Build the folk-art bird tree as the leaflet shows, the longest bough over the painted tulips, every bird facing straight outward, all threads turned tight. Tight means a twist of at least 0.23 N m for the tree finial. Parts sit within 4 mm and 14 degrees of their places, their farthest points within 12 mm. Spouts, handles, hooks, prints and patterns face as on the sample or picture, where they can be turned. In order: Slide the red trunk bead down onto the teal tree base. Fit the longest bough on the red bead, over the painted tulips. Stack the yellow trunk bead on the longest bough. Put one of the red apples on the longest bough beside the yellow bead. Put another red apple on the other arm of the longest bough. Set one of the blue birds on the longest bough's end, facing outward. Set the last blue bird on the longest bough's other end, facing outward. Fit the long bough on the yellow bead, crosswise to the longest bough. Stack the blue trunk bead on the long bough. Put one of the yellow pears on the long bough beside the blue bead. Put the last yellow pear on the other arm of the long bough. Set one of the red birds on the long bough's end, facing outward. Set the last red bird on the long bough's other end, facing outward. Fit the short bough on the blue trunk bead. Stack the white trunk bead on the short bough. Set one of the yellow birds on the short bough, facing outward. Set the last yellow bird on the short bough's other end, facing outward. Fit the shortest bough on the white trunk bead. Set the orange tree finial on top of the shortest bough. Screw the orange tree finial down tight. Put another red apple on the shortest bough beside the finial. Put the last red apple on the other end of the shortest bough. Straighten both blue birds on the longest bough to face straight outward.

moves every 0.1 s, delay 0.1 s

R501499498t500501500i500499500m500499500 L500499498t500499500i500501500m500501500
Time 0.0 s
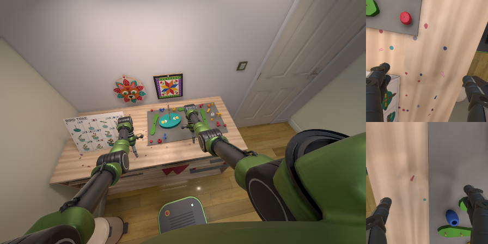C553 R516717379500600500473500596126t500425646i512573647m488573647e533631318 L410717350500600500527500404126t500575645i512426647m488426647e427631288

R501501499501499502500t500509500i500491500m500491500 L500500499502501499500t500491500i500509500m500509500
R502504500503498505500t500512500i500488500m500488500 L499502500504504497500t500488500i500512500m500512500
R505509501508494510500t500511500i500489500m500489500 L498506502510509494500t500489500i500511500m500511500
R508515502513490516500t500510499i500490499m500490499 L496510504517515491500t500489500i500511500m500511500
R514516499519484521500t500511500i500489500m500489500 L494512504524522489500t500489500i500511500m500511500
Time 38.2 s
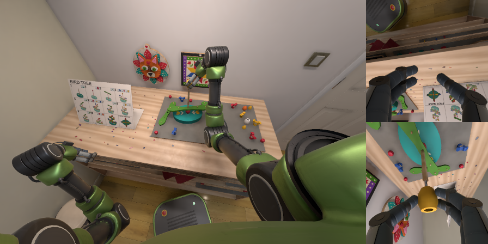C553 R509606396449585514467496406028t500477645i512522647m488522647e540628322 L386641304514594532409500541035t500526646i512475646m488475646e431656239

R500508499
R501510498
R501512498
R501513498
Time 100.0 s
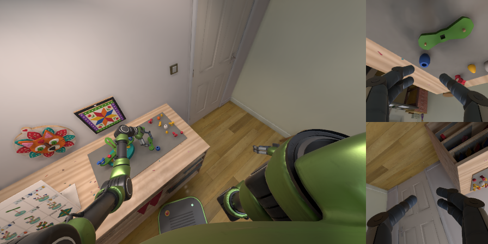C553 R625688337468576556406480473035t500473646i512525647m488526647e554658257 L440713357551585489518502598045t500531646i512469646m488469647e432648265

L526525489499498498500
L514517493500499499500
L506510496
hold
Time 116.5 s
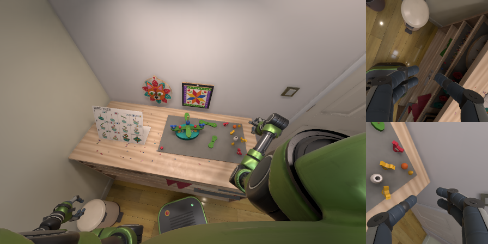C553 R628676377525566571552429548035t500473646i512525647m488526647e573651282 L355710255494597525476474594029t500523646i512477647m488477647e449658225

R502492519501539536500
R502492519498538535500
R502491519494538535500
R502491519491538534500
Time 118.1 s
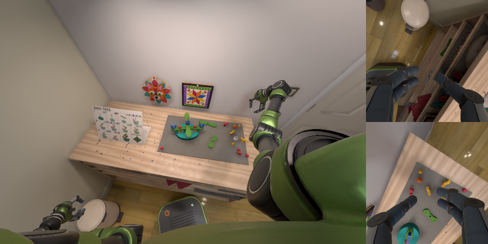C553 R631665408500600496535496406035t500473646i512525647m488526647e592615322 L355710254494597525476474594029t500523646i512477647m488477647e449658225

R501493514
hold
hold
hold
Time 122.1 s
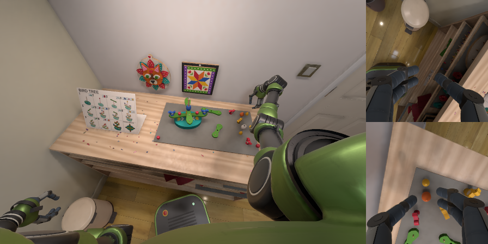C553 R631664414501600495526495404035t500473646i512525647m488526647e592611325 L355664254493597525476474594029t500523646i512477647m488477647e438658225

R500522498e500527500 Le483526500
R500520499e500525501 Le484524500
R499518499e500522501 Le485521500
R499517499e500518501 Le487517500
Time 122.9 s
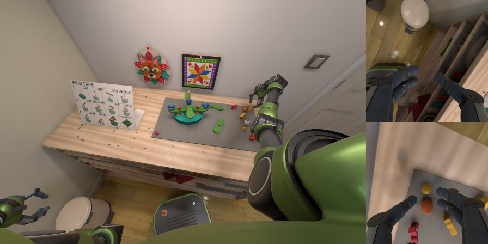C553 R631663414501600495526495404035t500473646i512525647m488526647e592611325 L355650254493597525476474594029t500523646i512477647m488477647e429657225

R499506499e500506500
hold
hold
hold
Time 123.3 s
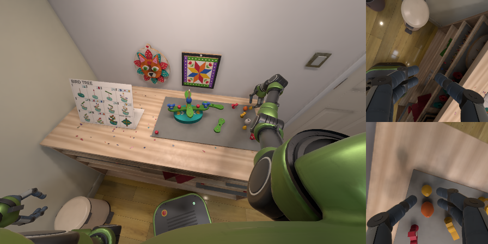C553 R631663414501600495526495404035t500473646i512525647m488526647e592611325 L355649254494597525476474594029t500523646i512477647m488477647e428656225

hold
R500504498
R500510498
R500517498
R500520499
R500519499
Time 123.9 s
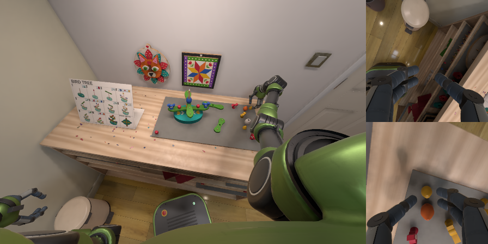C553 R631668414501600495526495404035t500473646i512525647m488526647e592611325 L355649254494597525476474594029t500523646i512477647m488477647e428656225

R500515499t500505500i500495500m500494500
R499509499t500506500i500494500
Rt500506500m500493500
Rt500506500i500494500m500493500
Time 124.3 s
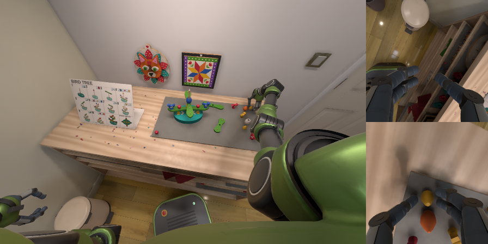C553 R631672414501600495526495404025t500478646i512520647m488521647e592611325 L355649254494597525476474594029t500523646i512477647m488477647e428656225

Rt500506500i500494500m500493500
R500499499t500506500i500494500m500493500
Rt500501499i500494499m500498499
Rt500504498i500497499m500496498
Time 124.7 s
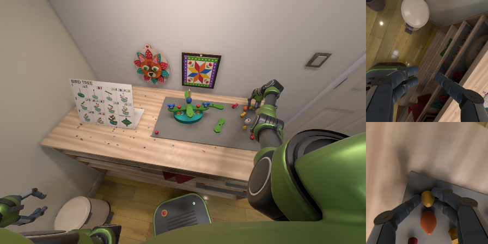C553 R631672414501600495527495404017t500482646i512516647m488516648e592611325 L355649254494597525476474594029t500523646i512477647m488477647e428656225

Rt500507497i500496498m500494497
Ri500497498m500495498
hold
hold
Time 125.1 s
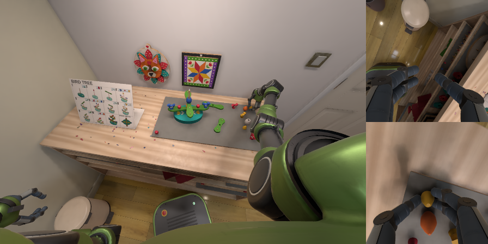C553 R631672414501600495526495404016t500483645i512516647m488515647e592611325 L355649254494597525476474594029t500523646i512477647m488477647e428656225

hold
hold
R499496499
R499493499
R499484499
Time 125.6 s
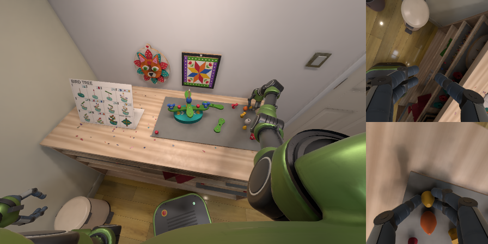C553 R631671414501600495526495404016t500483645i512516646m488516647e592611325 L355649254494597525476474594029t500523646i512477647m488477647e428656225

R496475498
R479465498501499500500
R458460498501497500500
R436463497500493500500
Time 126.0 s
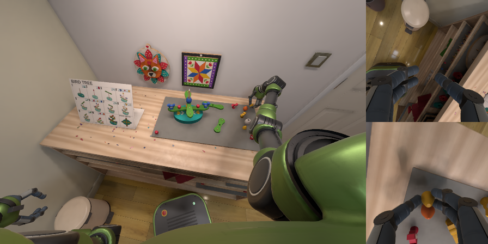C553 R626662414501600496527496404016t500483645i512516646m488516647e589615324 L355649254494597525476474594029t500523646i512477647m488477647e427656225

R423469496500488500500
R416474496500483500500
R414476496500479501500
R413477496500475501500
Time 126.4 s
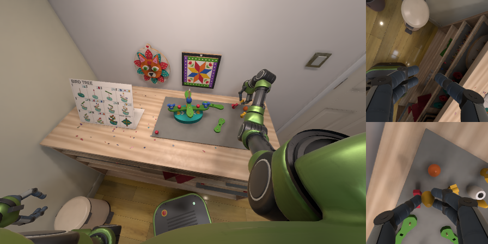C553 R597652413503600497546496411016t500483645i512516646m488516647e577624322 L355649254494597525476474594029t500523646i512477647m488477647e428656225

R414477496499473501500
R413477497500471500500
R414477497500470500500
R413477497500469500500
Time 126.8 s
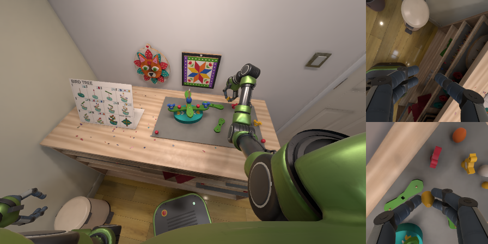C553 R573646412504600498568496427016t500483645i512516646m488516647e566626324 L355649254494597525476474594029t500523646i512477647m488477647e428656225

R414477497499470501500
R414477497499471500500
R414477497499473500500
R414477496500476500500
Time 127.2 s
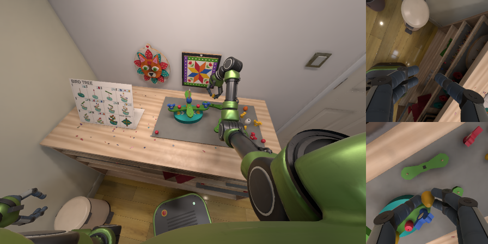C553 R545638411505600499588495454016t500483645i512516646m488516647e554623328 L356649254494597525476474594029t500523646i512477647m488477647e428656225

R415478496500480501500
R420480496500485501500
R429484497500490501500
R446491497500494500500
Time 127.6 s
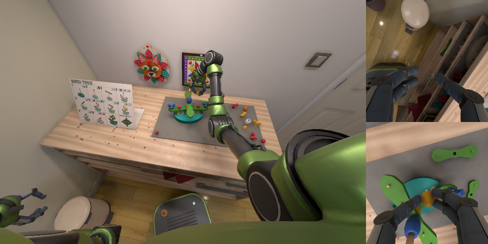C553 R518632410505600499596495472016t500483645i512516646m488516647e542618331 L356649254494597525476474594029t500523646i512477647m488477647e428656225

R463498498
R479502499
R490503499
R497502499500500501500
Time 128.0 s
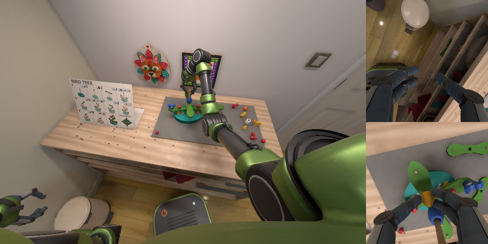C553 R508632409505600499597495474016t500483645i512516646m488516647e537617331 L356649254494597525476474594029t500523646i512477647m488477647e428656225

R500501499
hold
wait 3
R503500499
hold
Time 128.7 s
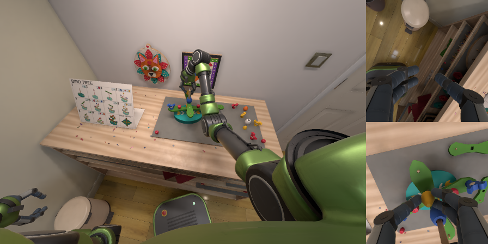C553 R508632409505600499597495474016t500483645i512516646m488516647e537617331 L356649254494597525476474594029t500523646i512477647m488477647e428656225

hold
hold
hold
R501501499
R501503498
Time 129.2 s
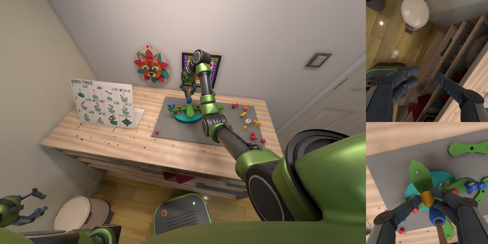C553 R508632409505600499597495474016t500483645i512516646m488516647e537617331 L356649254494597525476474594029t500523646i512477647m488477647e428656225

R501505498
R501507499
R501508499
R501508499
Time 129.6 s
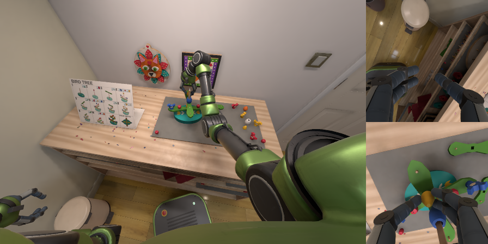C553 R508635409505600499597495474016t500483645i512516646m488516647e537618330 L356649254494597525476474594029t500523646i512477647m488477647e428656225

R501508499
R501507499
R501506499
R501504499
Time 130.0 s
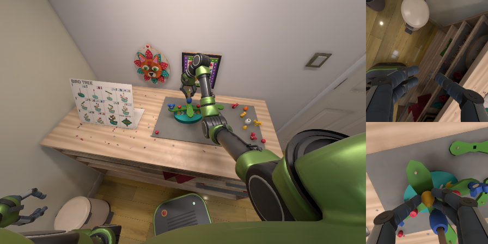C553 R508637409505600499597495474016t500483645i512516646m488516647e537620329 L356649254494597525476474594029t500523646i512477647m488477647e428656225

hold
hold
hold
Rt500504499m500496499
Rt500501500i500499500m500499500
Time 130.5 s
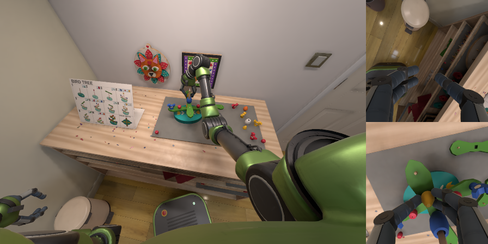C553 R508638409505600499597495474016t500483645i512516646m488516647e537620329 L356649254494597525476474594029t500523646i512477647m488477647e428656225

R501498499t500499500i500501500m500501500
R501497499t500498500i500502500m500502500
R501496499t500497500i500504500m500503500
R501494499t500496500i500505500m500505500
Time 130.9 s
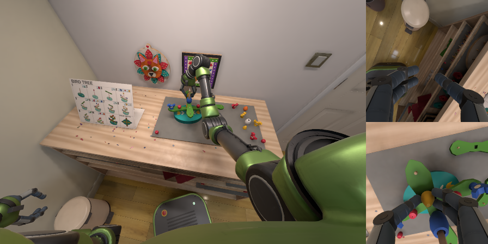C553 R508638409505600499597495474019t500481646i512517647m488517647e537620329 L356649254494597525476474594029t500523646i512477647m488477647e428656225

R501485498t500493500i500507500m500508500
R506477496502500500500
R525473488506501501500i500504500
R547477478510504501500m500502499
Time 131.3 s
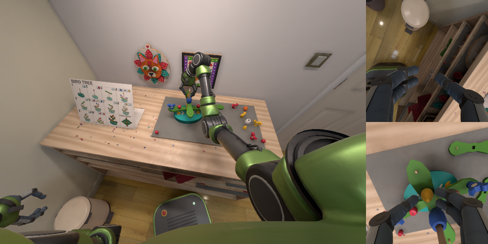C553 R509633409505600500597496474033t500474646i512524647m488524647e538619330 L356649254494597525476474594029t500523646i512477647m488477647e428656225

R567485469513508502500
R577493464513512501500
R582498461510516501500
R582502462507520501500
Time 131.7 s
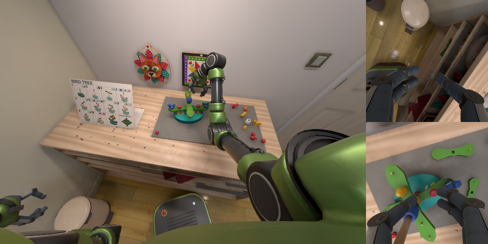C553 R530628400503599514594502465035t500473646i512525647m488525646e549632320 L356649254494597525476474593029t500523646i512477647m488477647e428656225

R581507463504523501500
R580514464501526501500
R578523465497527502500
R576531466494527503500
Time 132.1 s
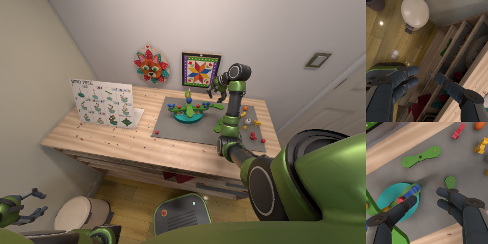C553 R556631389506598518582505443035t500473646i512525647m488526646e560640309 L356649254494597525476474594029t500523646i512477647m488477647e428656225

R573538467491526503500
R571542468488525504500
R570544469488523504500
R569545470489520504500
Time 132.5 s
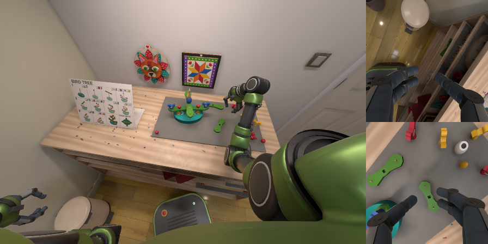C553 R580643379505600506562501421035t500473646i512525647m488526646e568645299 L355649254494597525476474593029t500523646i512477647m488477647e428656225

R564544472492515503500
R557541474495510502500
R542534480497506500500
R528525487
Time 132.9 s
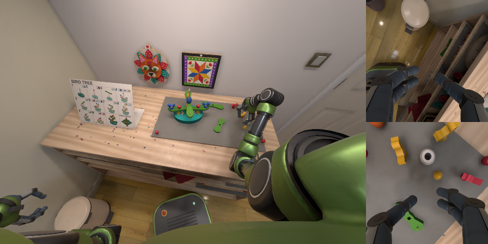C553 R600657370501600496548496412035t500473646i512525647m488526646e573647292 L355649255494597525476474593029t500523646i512477647m488477647e428656225

R514517493500501499500
R507510496
hold
hold
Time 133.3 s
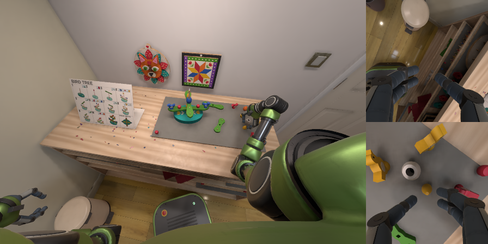C553 R606663367502600496546495411035t500473646i512525647m488526646e573648290 L355649255494597525476474594029t500523646i512477647m488477647e428656225

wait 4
R499499499
hold
hold
R499505500
R499510501
